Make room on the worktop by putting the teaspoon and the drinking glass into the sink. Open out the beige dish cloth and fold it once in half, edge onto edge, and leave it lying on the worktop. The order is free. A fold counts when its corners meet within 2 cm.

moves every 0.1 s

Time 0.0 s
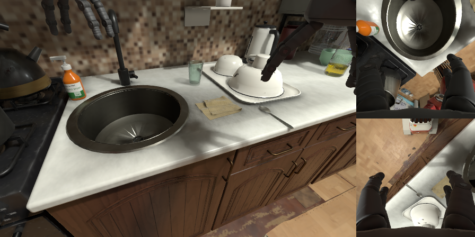C536 R563529324500600500409500542126t518426647i518574647m482574647r482426647e599485251 L441512360500600500591500458126t518574647i518426647m482426647r482574647e394491305

R500498499 L500499499
hold
R499499499
R499499499 L499498499
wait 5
R500500500 L502500499
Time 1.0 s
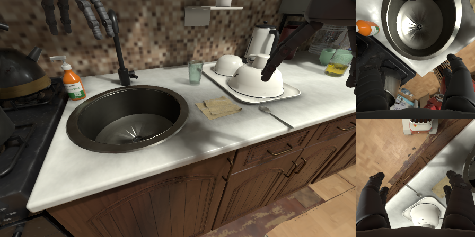C536 R563529324500600500409500542126t518426647i518574647m482574647r482426647e599485251 L441512360500600500591500458126t518574647i518426647m482426647r482574647e394491305

R502506507500496500500 L512506500500497500500t500496500i500504500m500504500r500496500e503504507
R504515516500492501500 L523512502500493500500t500493500i500508500m500508500r500492500e507509514
R506524526500488501500 L532518505500491500500t500490500i500510500m500510500r500490500e511509517
R507529531500485501500 L536521505500490500500t500489500i500510500m500510500r500490500
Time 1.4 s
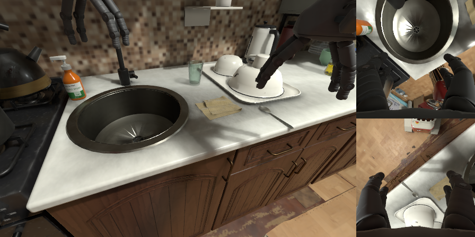C536 R565537332499600499404499529126t518426647i518574647m482574647r482426647e598490256 L452519361500600500595500468114t518565647i518435647m482435647r482565647e397494309

R507530532501484501500 L538521504500489500500t500491500i500510500m500510500r500490500
R507531532501484501500 L538521503500489499500t500493500i500511500m500511500r500489500
R507531533501484501500e488524524 L539521504501489499500t500495500i500511500m500511500r500489500
R507532533501483501500 L538522504501489499500t500495500i500511500m500511500r500489500
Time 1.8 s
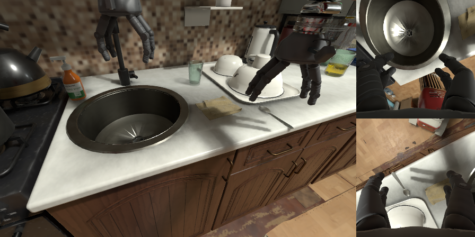C536 R568551347497600499400497505126t518426647i518574647m482574647r482426647e594501267 L469529363500600500599500484093t518556647i518447647m482447647r482553647e405493314

R507533530501483501500 L538522504500489500500t500494499i500511498m500511498r500489498
R507535526501484501500 L536520504500490500500t500493500i500511494m500511494r500489494e525496509
R507536522501485501500 L531517503500491499500t500492500i500511490m500511490r500489490
R506535518501486500500 L524512501501493499500t500491499i500511487m500511487r500489487
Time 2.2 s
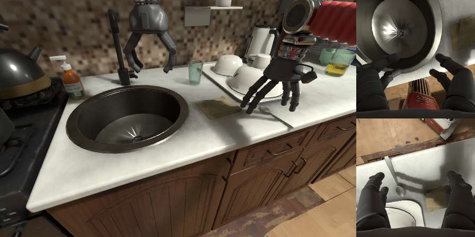C536 R572567358495600499402495481126t518426647i518574647m482574647r482426647e588513277 L483538365500600500600500499070t518548647i518462640m482462640r482538640e416492319

R504529513501488500500 L513506501t500491495i500511489m500511489r500489489
R503520507500492500500 Lt500491491i500510493m500510493r500489493
R501510503500496500500 Lt500491488i500510497m500510497r500490497
R500502500 Lt500491488i500506499m500506499r500494499
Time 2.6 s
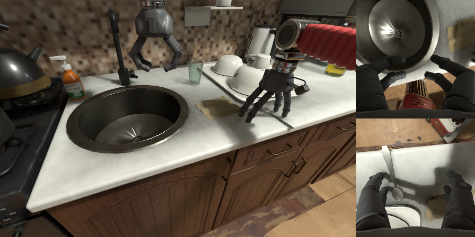C536 R573575361495600498404495471126t518426647i518574647m482574647r482426647e586521280 L486539365500600500600500500045t518535636i518474631m482474631r482526631e418492320

Lt500490493i500505500m500505500r500495500
R500498499501500500500 Lt500492496i500504500m500504500r500496500
Lt500493499
Lt500495500
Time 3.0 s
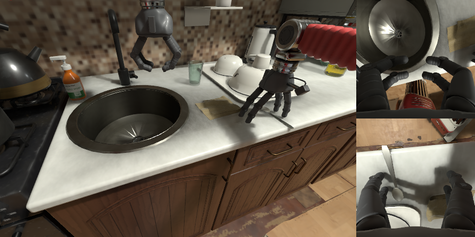C536 R573575361495600499404495471126t518426647i518574647m482574647r482426647e586521280 L486539365500600500600500500031t518525631i518478631m482478631r482521631e418492320

Lt500494500
Lt500496499i500504498m500504498r500496498
R500497499 L500498498t500499500i500501500m500501500r500499500
R500496498 L499497498i500501500m500501500r500499500
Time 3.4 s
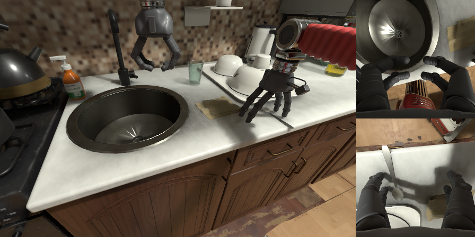C536 R573574361495600499404495471126t518426647i518574647m482574647r482426647e586521280 L486539365500600500600500500025t518521630i518481630m482481630r482519630e418492320

Re498496500 Lt500499501i500499501m500499501r500501501
R499498499 Lt500499500
Lr500501500
hold
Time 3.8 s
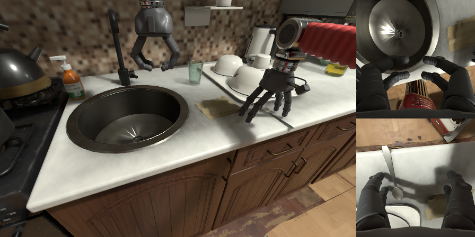C536 R573574361495600499404495471126t518426647i518574647m482574647r482426647e586520280 L485538365500600500600500500024t518521631i518480631m482480631r482520631e418492319

R500499499
R500501499
R500504499
R500505499
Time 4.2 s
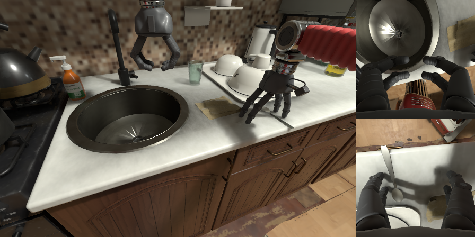C536 R573576360495600499404495471126t518426647i518574647m482574647r482426647e587520280 L485538365500600500600500500024t518521631i518480631m482480631r482520631e418492319

R500504499
R499504499
R500498499
hold
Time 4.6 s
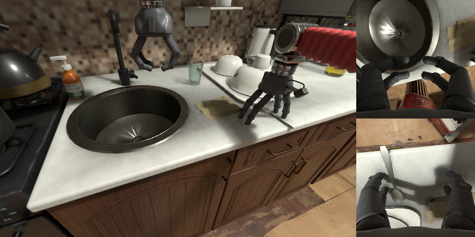C536 R573576361496600499404496471126t518425646i518574647m482574647r482426646e587521280 L485538365500600500600500500024t518521631i518480631m482480631r482520631e418492320

hold
hold
hold
hold
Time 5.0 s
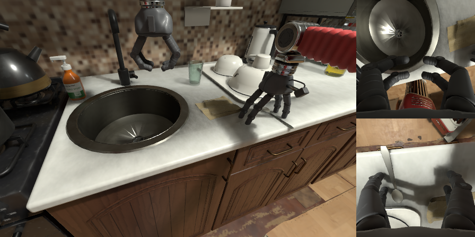C536 R573576360495600499404495471126t518426646i518574647m482574647r482426646e587521280 L485538365500600500600500500024t518521631i518480631m482480631r482520631e418492320

R497498499
R493497498
R488497496
R484498495
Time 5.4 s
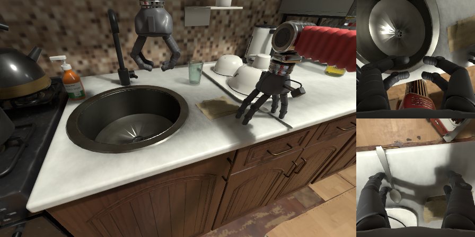C536 R569576360495600499404495471126t518426647i518574647m482574647r482426646e587520280 L485538365500600500600500500024t518521631i518480631m482480631r482520631e418492319

R481498494
R478498494
R477498494
R478499494
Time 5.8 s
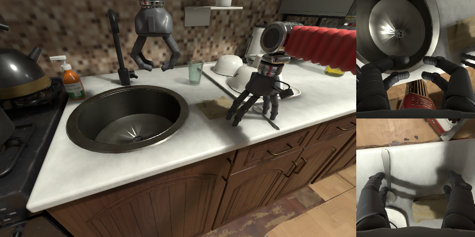C536 R560576357495600499404495471126t518426647i518574647m482574647r482426646e587519279 L485538365500600500600500500024t518521631i518480631m482480631r482520631e418492320

R482499494
R486497495
R493492498e495494500 Le500500500
R499488500
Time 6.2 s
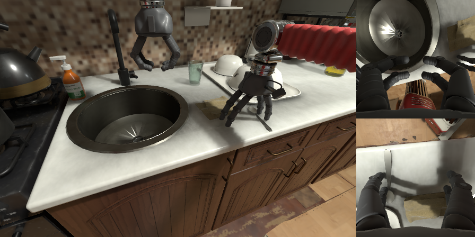C536 R555575356495600499404495471126t518426647i518574647m482574647r482426646e586517279 L485538365500600500600500500024t518521631i518480631m482480631r482520631e418492319

R502490500
hold
hold
hold
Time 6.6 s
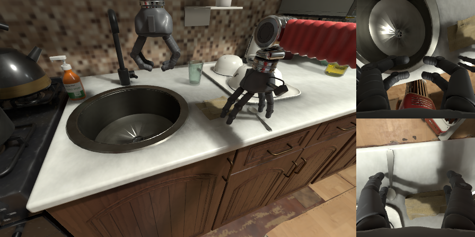C536 R556573356495600499404495471126t518426647i518574647m482574647r482426646e585516279 L485538365500600500600500500024t518521631i518480631m482480631r482520631e418492319

R503485495500502500500 L512502498
R507472490500504499500 L525505497500499500500
R514463481500506499500 L535508496
R518463472500507499500e525475477 L538510496
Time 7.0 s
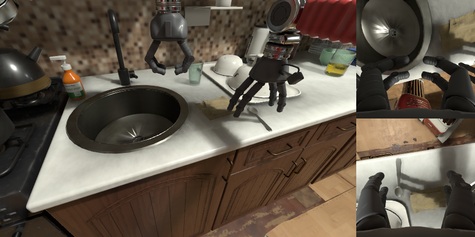C536 R560561351496600499403496478126t518426647i518574647m482574647r482426646e589511275 L497541364500600500600500501024t518521631i518480631m482480631r482520631e425491322

R522468464500508499500e532474470 L540511496500499500500
R524474457500508499500e537478465 L542510496
R525478455499508500500e536483463 L542510496
R524478456499507500500 L541510496500499499500
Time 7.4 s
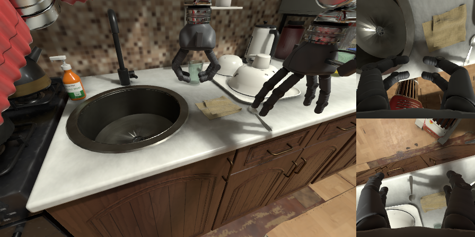C536 R569552335497600500401497488126t518426647i518574647m482574647r482426646e604501261 L512546363500600500600500502024t518521631i518480631m482480631r482520631e440492324

R524478455499507499500 L540510496e537503502
R525479455499507499500 L540510496501499500500
R525479455499508499500 L540510496501498500500
R524479455499508499500e523493458 L541511497
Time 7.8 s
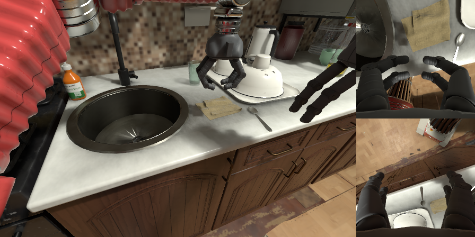C536 R581542314498600500400498501126t518426647i518574647m482574647r482426646e616497243 L532552361500600500600500504024t518521631i518480631m482480631r482520631e457494325

R524479456500507500500e520494458 L541510497
R525478455500507499500e518496458 L542510496
R524479456499507499500e516500461 L541510495500499499500
R522480459499507499500e513501464 L540512496
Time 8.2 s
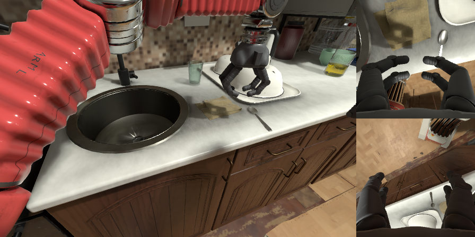C536 R590535298499600500401499510126t518426647i518574647m482574647r482426646e624495225 L548556360500600500600500505024t518521631i518480631m482480631r482520631e475501323

R518483466499506499500e510502470 L538516497501498500500
R514488475499504500500e506502479 L536519497
R507493487499502500500e503501490 L533524498
L529527498500499499500
